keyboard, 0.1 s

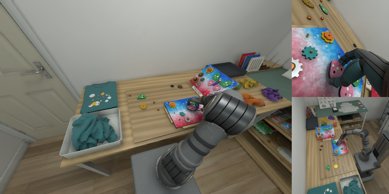R 332 562 435, 0 100 0, -44 0 90, 46, tips 13 9 104, 18 67 105, 4 67 105. Base. Camera 623, 0 72 69, 100 0 0

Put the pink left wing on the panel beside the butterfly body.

> f2 x15
